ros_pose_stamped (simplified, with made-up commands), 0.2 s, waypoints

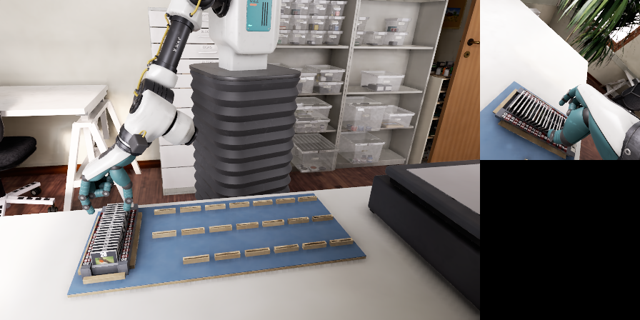R 364 -516 100, 0 1 -100, -27 -96 -1, 36, tips 15 11 124, 15 82 125, 6 43 71, -10 41 63, -22 39 57. Base. Camera 999 -535 460, -82 42 -39, 45 89 2
pose: {position: {x: 0.3644, y: -0.5159, z: 0.0998}, orientation: {x: -0.991, y: 0.135, z: 0.001, w: 0.003}}
gripper: {position: 0.0365}
thumb: {thumb_x: 0.0147, thumb_y: 0.0112, thumb_z: 0.1244}
index: {index_x: 0.0152, index_y: 0.0821, index_z: 0.1254}
middle: {middle_x: 0.0062, middle_y: 0.0433, middle_z: 0.0713}
ring: {ring_x: -0.0102, ring_y: 0.0409, ring_z: 0.0630}
little: {little_x: -0.0217, little_y: 0.0395, little_z: 0.0572}
base: {forward: 0.0000, left: 0.0000, turn_left: 0.000}

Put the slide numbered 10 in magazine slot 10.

pose: {position: {x: 0.3710, y: -0.4926, z: 0.1380}, orientation: {x: -0.997, y: 0.074, z: 0.001, w: 0.003}}
gripper: {position: 0.0422}
thumb: {thumb_x: 0.0147, thumb_y: 0.0074, thumb_z: 0.1244}
index: {index_x: 0.0152, index_y: 0.0861, index_z: 0.1254}
middle: {middle_x: 0.0062, middle_y: 0.0434, middle_z: 0.0737}
ring: {ring_x: -0.0103, ring_y: 0.0403, ring_z: 0.0642}
little: {little_x: -0.0207, little_y: 0.0394, little_z: 0.0584}
base: {forward: -0.0001, left: 0.0000, turn_left: 0.000}
